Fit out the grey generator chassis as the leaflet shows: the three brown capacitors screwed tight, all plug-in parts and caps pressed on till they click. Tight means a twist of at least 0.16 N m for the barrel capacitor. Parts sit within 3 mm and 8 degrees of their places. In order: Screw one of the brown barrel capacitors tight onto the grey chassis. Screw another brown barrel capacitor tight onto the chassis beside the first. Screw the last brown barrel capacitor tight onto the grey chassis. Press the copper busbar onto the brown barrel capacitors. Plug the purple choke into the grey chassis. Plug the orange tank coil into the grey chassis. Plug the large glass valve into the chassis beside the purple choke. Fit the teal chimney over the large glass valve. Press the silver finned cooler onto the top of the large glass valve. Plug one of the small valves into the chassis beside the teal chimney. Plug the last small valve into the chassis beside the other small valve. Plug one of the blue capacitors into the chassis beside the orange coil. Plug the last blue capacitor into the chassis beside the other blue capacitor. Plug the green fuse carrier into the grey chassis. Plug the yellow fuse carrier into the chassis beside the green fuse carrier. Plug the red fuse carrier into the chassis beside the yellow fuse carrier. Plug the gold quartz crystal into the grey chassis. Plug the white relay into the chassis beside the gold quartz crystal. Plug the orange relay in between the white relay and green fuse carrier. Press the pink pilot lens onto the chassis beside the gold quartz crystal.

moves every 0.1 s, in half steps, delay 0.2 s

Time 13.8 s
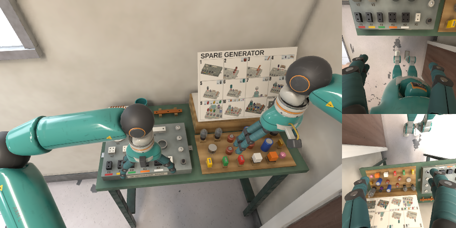C549 R561619325500600501400500495126t500425646i512574647m488574647e608578269 L481644318499600499600501505126t500575645i512426647m488426647e408598306

hold
B502502501
B506506503
B512512506
B518519509
B523525512
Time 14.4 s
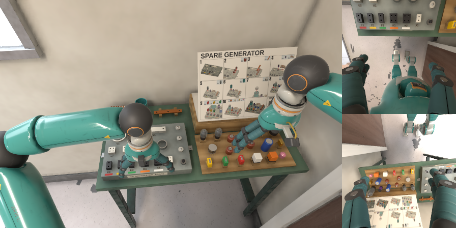C549 R558619328500600501400500494126t500425646i512574647m488574647e605578272 L478643319499600500600501506126t500575645i512426647m488426647e405598308

B527529514
B530532515
B531534516
B532535517
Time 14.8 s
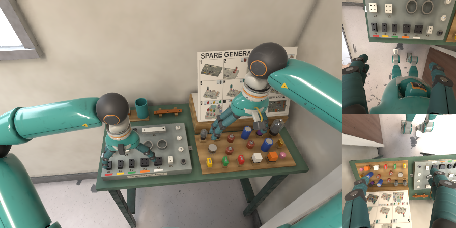C549 R543619339500600501400500491126t500425646i512574647m488574647e595578282 L463644328499600499600501510126t500575645i512426647m488426647e393598312

B533535517
B531533516
B529531515
B525527513
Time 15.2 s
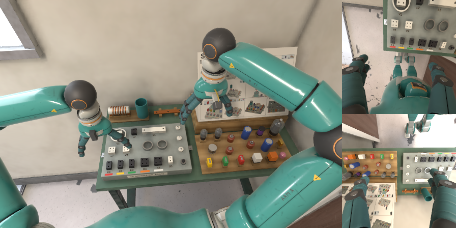C549 R521619354500600501401500486126t500425646i512574647m488574647e576578300 L442644339500600499599501515126t500575645i512426647m488426647e373598320

B521523511
B516517508
B511511505
hold
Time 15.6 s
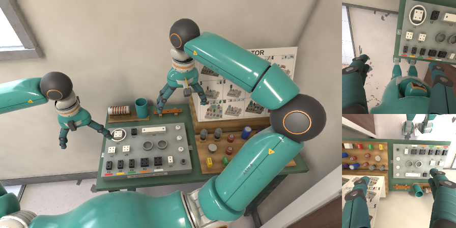C549 R503619365500600500402500482126t500425646i512574647m488574647e558578315 L424644347500600499598500519126t500575645i512426647m488426647e354598325

hold
hold
hold
hold
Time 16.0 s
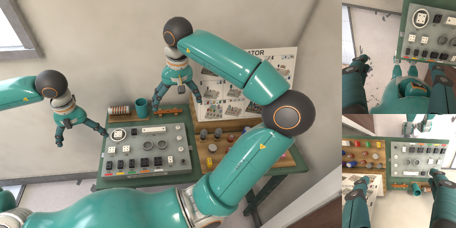C549 R502619365500600501402500481126t500425646i512574647m488574647e557578316 L424644347500600499598501519126t500575645i512426647m488426647e353598326

hold
hold
hold
hold
R504500502500498500500
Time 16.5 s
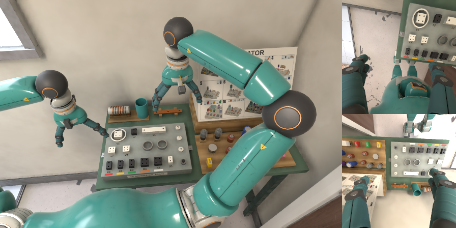C549 R502619366500600501402500481126t500425646i512574647m488574647e557578316 L423644347500600499598501519126t500575645i512426647m488426647e353598326

R510500504502496500500
R518500508504492500500e508502492
R528500510504488500500e512502486
R536498512504486500500e516504486
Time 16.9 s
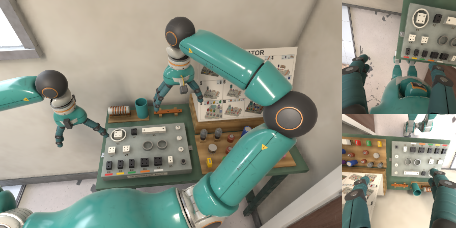C549 R504619367500600502402501478126t500425646i512574647m488574647e558578316 L423644347500600499598501519126t500575645i512426647m488426647e353598326

R544500516506482500500e522508486
R552502518506478498500e524510484
R558506518506474498500e526514482
R564508518506470498500e530516480
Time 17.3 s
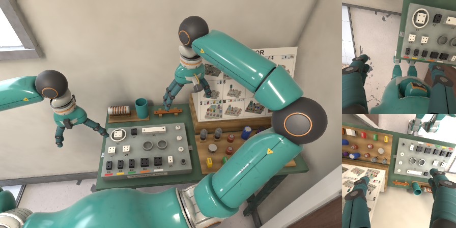C549 R514619370500600506406502465126t500425646i512574647m488574647e562580313 L423644347500600499598501519126t500575645i512426647m488426647e353598326

R568512518506466498500e534518480
R572516516506462496500e534522480
R574522516506460496500e534526482
R574526514504458496500e536528484
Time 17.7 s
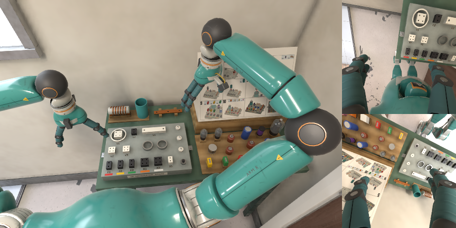C549 R527621374499600510416504446126t500425646i512574647m488574647e568583309 L423644347500600499598500519126t500575645i512426647m488426647e353598326

R574532514502454494500e534530488
R570540512502450494500e532532490
R564546512500448494500e532534494
R558548510500446494500e530534498
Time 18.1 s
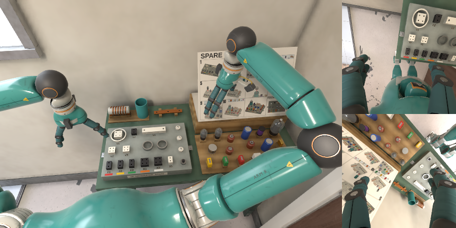C549 R543627377498599512439508421126t500425646i512574647m488574647e576589306 L423644347500600499598500519126t500575645i512426647m488426647e353598326

R554554510498442494500
R546556510498442494500
R538558510498442494500e524536508
R530558508496440494500e522538512
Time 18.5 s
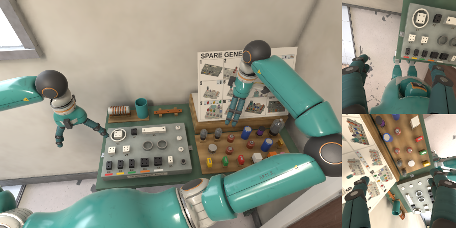C549 R557640379497599510482509402126t500425646i512574647m488574647e584599305 L423644347500600499598500519126t500575645i512426647m488426647e353598326

R522558510496440494500e518536516
R516554510496444496500e514532516
R512550508496446496500e512528516
R510548506496448496500e510526516
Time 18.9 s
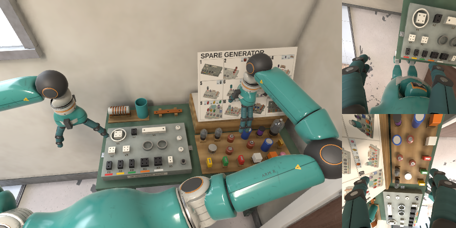C549 R563653381497600506526507404126t500425646i512574647m488574647e588607308 L423644347500600499598500519126t500575645i512426647m488426647e353598326

R506542506496452496500e508522516
R502538506498456496500e506520514
R500532506498460498500e504516514
R500526506498466498500e502512512
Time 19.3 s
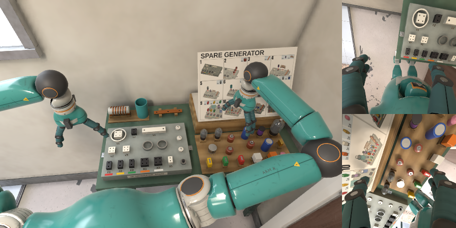C549 R564662383498600502560503420126t500425646i512574647m488574647e590612312 L423644347500600499598501519126t500575645i512426647m488426647e353598326

R500522504498474498500e500508512
R498516502498480498500e500506508
R498510502498486498500e500504506
Re500504504
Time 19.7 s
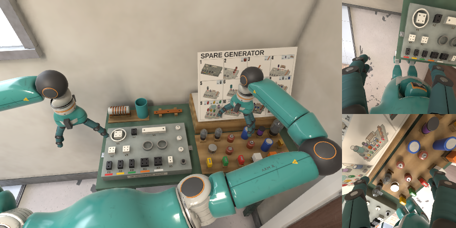C549 R564667383499600500574501433126t500425646i512574647m488574647e590614314 L423644347500600499598501519126t500575645i512426647m488426647e353598326

R500502500500498500500
hold
hold
R500504500t500506500i500494500m500494500 L492498506
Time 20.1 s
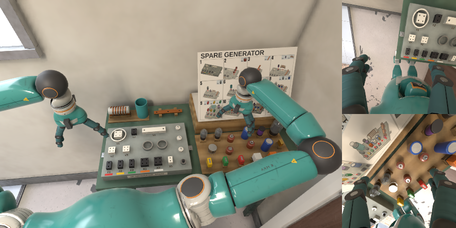C549 R564668384500600500577500437126t500425646i512574647m488574647e590615315 L423644347500600499598501519126t500575645i512426647m488426647e353598326

R500508500t500512500i500488500m500488500 L482494514
R500508500t500511500i500489500m500489500 L476490518
R500508500t500509499i500490499m500490499 L474488522
R502508500t500507500i500489500m500489500 L472488524
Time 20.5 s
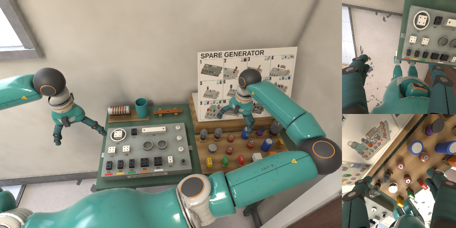C549 R564669384500600500577500437110t500436646i512563647m488563647e590615314 L420642350500600499598500519126t500575645i512426647m488426647e351599325

R502510500t500506500i500489500m500489500 L470488526
R500510500t500506500i500488500m500488500 L466488526
R500510500t500507500i500489500m500489500 L464486528
R500512500t500507500i500489500m500489500 L464484530
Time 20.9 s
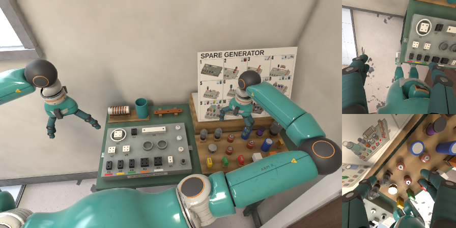C549 R564671384500600500577500437089t500444646i512550647m488550647e590615314 L414640355500600499598500519126t500575645i512426647m488426647e349601323

R500514500t500508500i500488500m500488500 L464484530
R500514500t500509500i500488500m500488500 L462486530
R500514498t500509500i500488500m500488500 L460486530e494498492
R500514498t500509500i500495500m500495500 L462484530e496494492
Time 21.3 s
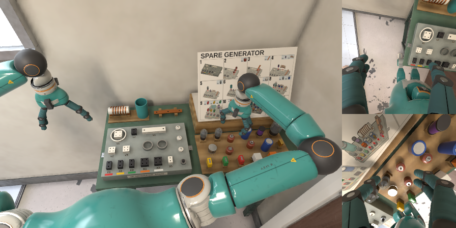C549 R564674384500600500577500437066t500453646i512536647m488536647e590615314 L406636362500600499598500519126t500575645i512426647m488426647e347602322

R500514500t500510500i500495500m500495500 L464484530e498492492
R500512500t500512500 L464486530e500488490
R500512500t500503499i500496499m500496499 L464486528
R500510500t500514497i500488497m500488497 L466484526
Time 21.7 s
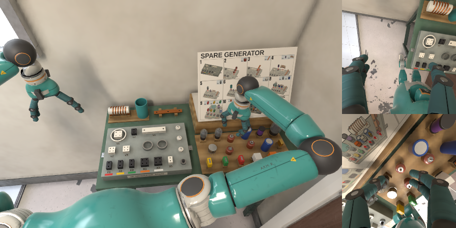C549 R564677383500600500577500437047t500465646i512529647m488529647e590615314 L397633369500600499598500519126t500575645i512426647m488426647e346600320

R500510500t500503499i500498499m500498499 L468486526
R500510500t500513497i500492498m500492498 L472488524
R500510500t500498501i500506501m500506501 L474490522e506490498
R500510500 L476492520e506486496
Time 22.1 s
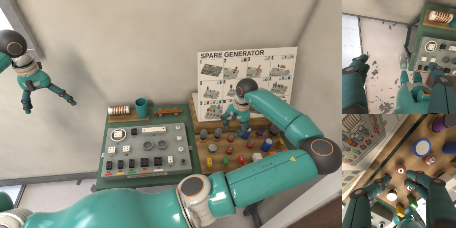C549 R564679383500600500577500437032t500473644i512523645m488523645e590615314 L391630374500600499598500519126t500575645i512426647m488426647e347600321

R500508500i500506502m500506502 L480492516e506488498
R500508500 L488496508
R500506500
R500504500
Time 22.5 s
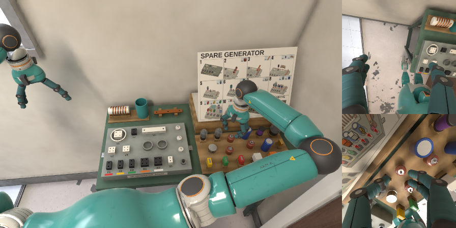C549 R564681384500600500577500437039t500472645i512528647m488528647e590615315 L386628378500600499598500519126t500575645i512426647m488426647e348598320

R500506500
R500506500
R500506500
hold
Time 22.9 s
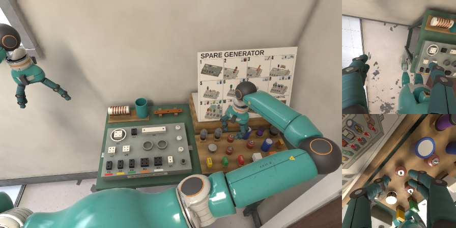C549 R564683384500600500577500437039t500472645i512528647m488528647e590615315 L386628377500600499598500519126t500575645i512426647m488426647e348598320

hold
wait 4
R504506500502502500500
R508512500
R506518498502502500500
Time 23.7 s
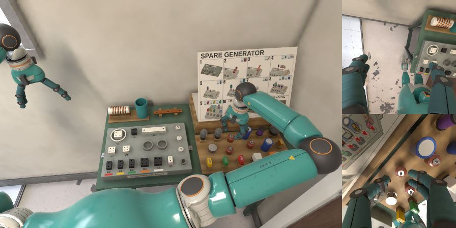C549 R565684384500600501577500436039t500472645i512528647m488528647e590615315 L386628377500600499598500519126t500575645i512426647m488426647e348598320

R502522500
R500528500
R500530500
R500524500
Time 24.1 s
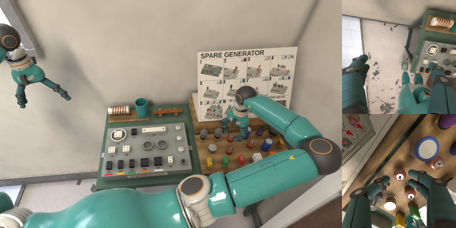C549 R565688383500600501576501436039t500472645i512528647m488528647e590615315 L386628377500600499598500519126t500575645i512426647m488426647e348598320

R500516500
hold
R500502500
hold
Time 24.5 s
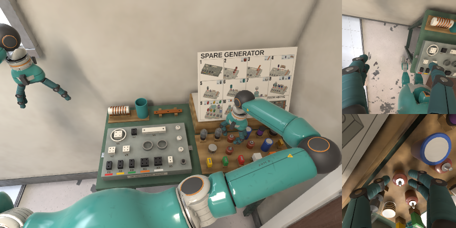C549 R566692384500600501576501436039t500472645i512528647m488528647e590615315 L386628377500600499598500519126t500575645i512426647m488426647e348598320

hold
Rt500504501i500494500m500494500
hold
Rt500505500i500494500m500494500
Rt500506500i500495500m500495500
Rt500510497i500493498m500493498
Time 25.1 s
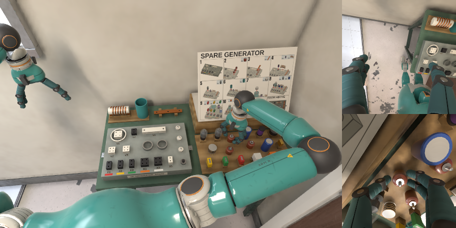C549 R566692384500600501576501436031t500475646i512523647m488523647e590615315 L386628377500600499598500519126t500575645i512426647m488426647e348598320

Rt500520492i500485494m500485494
R500492500t500517493i500487495m500486495
R500476500
R500458500t500517493i500487496m500485495
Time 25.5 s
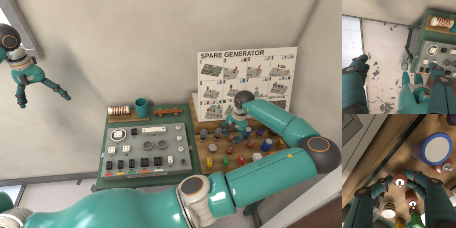C549 R566692383500600501576501436022t500480645i512519646m488520646e590615315 L386628378500600499598500519126t500575645i512426647m488426647e348598320

R498444500t500518493i500486496
R490430502500490500500
R478420504500474500500
R460422506500452498500t500517493i500487495
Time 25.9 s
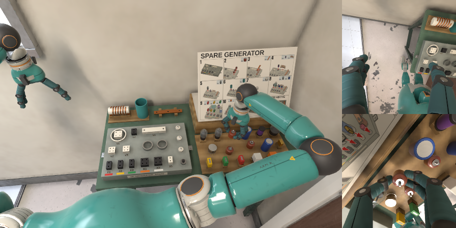C549 R565682383500600502577501436022t500480645i512519646m488520646e590614314 L386628377500600499598500519126t500575645i512426647m488426647e348598320

R442434510498432498500t500516494i500488496m500486496
R432454512498420500500m500487496
R428474512498416500500t500515494i500489496
R428486512500416500500t500515495
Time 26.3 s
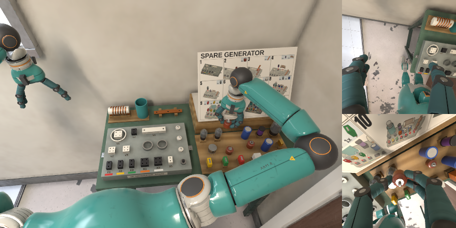C549 R553666385500600501598500480022t500480645i512519646m488520646e589616321 L386628377500600499598500519126t500575645i512426647m488426647e348598320

R428492512500416500500t500514495m500488496
R426494512498416500500i500490496e476510558
R428494512498416500500t500514495i500490497m500489496e472508558
R428496512500416500500t500513495e470514558 L500500500
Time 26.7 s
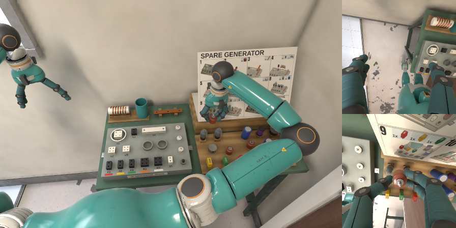C549 R537664388500600501590499543022t500479645i512519646m488520646e585620333 L386628377500600499598500519126t500575645i512426647m488426647e348598320

R428508510500416500500e468522558
R428518512500416500500e464518556
R430530512500418500500
R432534512500422500500
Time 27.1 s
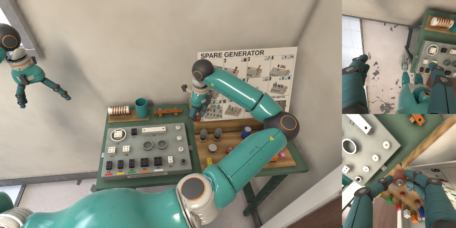C549 R523664390500600501553499585023t500479645i512519646m488520646e580623343 L386628377500600499598500519126t500575645i512426647m488426647e348598320

R438536510498428500500
R450532508498440500500
R464532506500458500500
R480530502500474502500
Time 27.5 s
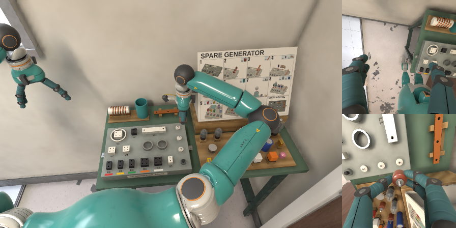C549 R509672393501600501499499600023t500479645i512519646m488520646e572628354 L386628377500600499598500519126t500575645i512426647m488426647e348598320

R492526500
R498516500
R500506500
hold
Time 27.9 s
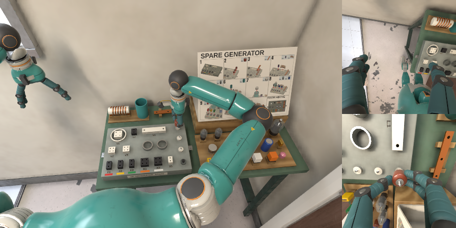C549 R505678393500600500483500598023t500479645i512519646m488520646e569631358 L386628377500600499598500519126t500575645i512426647m488426647e348598320

hold
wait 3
R500502500502500500500
R500508498
R502510498502500500500
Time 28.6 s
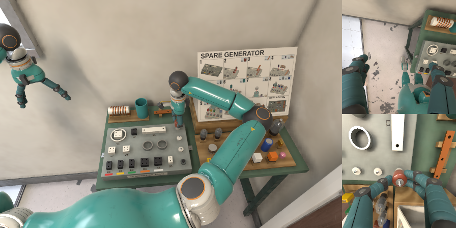C549 R505678393500600501483499599023t500479645i512519646m488520646e569632357 L386628377500600499598500519126t500575645i512426647m488426647e348598320

R502510498
R500512500
R500512500
R500512500
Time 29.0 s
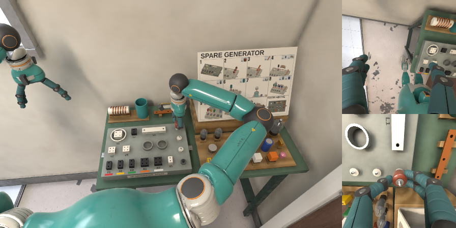C549 R505680393500600502483498599023t500479645i512519646m488520646e570632357 L386628377500600499598500519126t500575645i512426647m488426647e348598320

R500510500
R500500500
hold
hold
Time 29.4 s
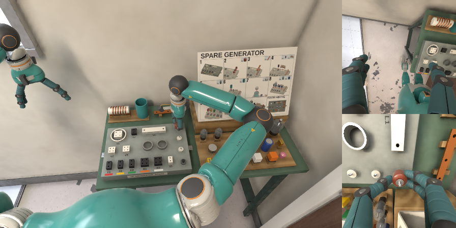C549 R505682393500600502483498599022t500480645i512519646m488520646e570633357 L386628377500600499598500519126t500575645i512426647m488426647e348598320

hold
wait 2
R502500500500508500500
R502500500500546502500t500515495i500489496m500488496
R500502500500586502500
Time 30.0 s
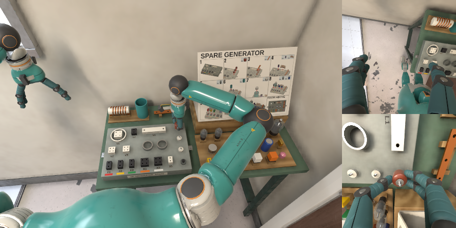C549 R505682393500600502485498599023t500479645i512519646m488520646e570633357 L386628377500600499598500519126t500575645i512426647m488426647e348598320

R500502500500606502500
R500502500500610500500
R500502500498610500500e498492502
R500502500500610500500t500513495
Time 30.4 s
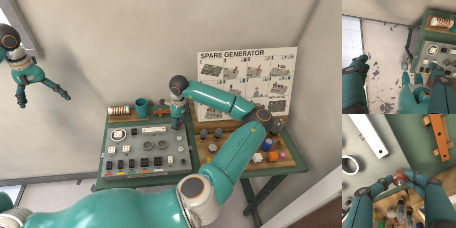C549 R505682393500600502555499584022t500480645i512519646m488520646e570633357 L386628377500600499598500519126t500575645i512426647m488426647e348598320

R502502500500610500500
R502502500500610500500
R502502500500610500500
R502502500498610500500
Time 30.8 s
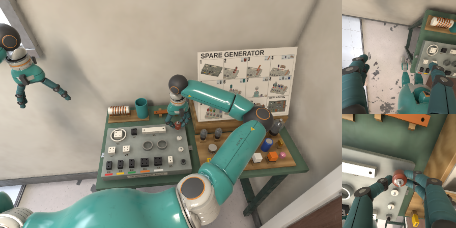C549 R505682394500600501599500516022t500479645i512518646m488519646e569632357 L386628377500600499598500519126t500575645i512426647m488426647e348598320

R502502500498612500500t500515494e498492502
R502502500500612498500
R502502500500610498500t500516494i500489496m500487496
R502502500500610500500
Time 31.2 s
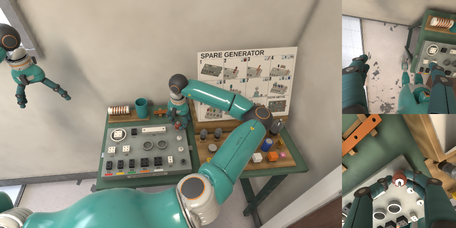C549 R505682394500600500578500437022t500479645i512518646m488519646e569631357 L386628377500600499598500519126t500575645i512426647m488426647e348598320

R502502500500610500500t500517494i500488496
R502502500500610500500e502490496 Le502500500
R502502500500610500500
R502502498500610500500
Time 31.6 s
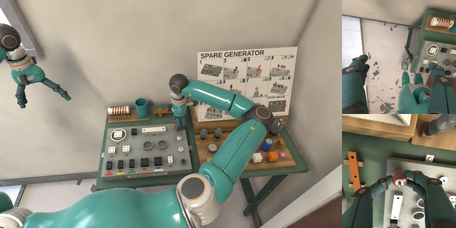C549 R506682394500600499517499401022t500479645i512518646m488519646e569631357 L386628377500600499598500519126t500575645i512426647m488426647e348598320

R502502498500610500500
R502502498500610500500t500515495i500489497m500487496
R502502498498610500500
R502502498498610500500e502490496
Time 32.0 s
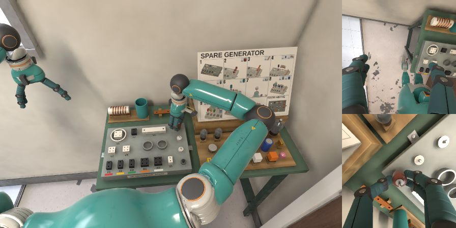C549 R506682394499600500431499428022t500480645i512518646m488520646e570629356 L386628377500600499598500519126t500575645i512426647m488426647e348598320

R500502498500612500500t500514495i500490496m500488496
R500502498500602500500t500513495
R500502500500564500500t500512496i500491497m500489497
Rt500511496
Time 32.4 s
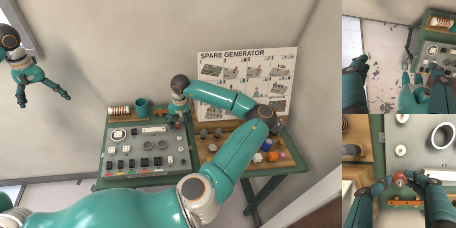C549 R506682393498600500400498492022t500480645i512519646m488520647e570628356 L386628377500600499598500519126t500575645i512426647m488426647e348597320

R500502500500504500500t500512496
Rm500489496
hold
Rt500509497i500493498m500492497
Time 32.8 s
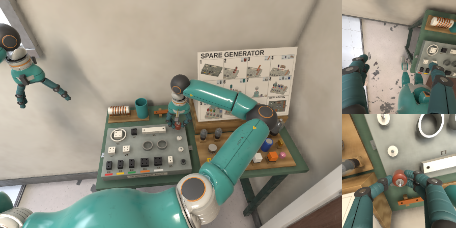C549 R506682393498600500401498511022t500480645i512519646m488520646e571628355 L386628377500600499598500519126t500575645i512426647m488426647e348598320

R500502500500498498500t500503499i500498499m500497499
R500502500500494496500t500499500i500501500m500501500
R500502502500490498500t500498500i500502500m500502500
R500502502500480500500t500497500i500503500m500503500
R500500502500442500500
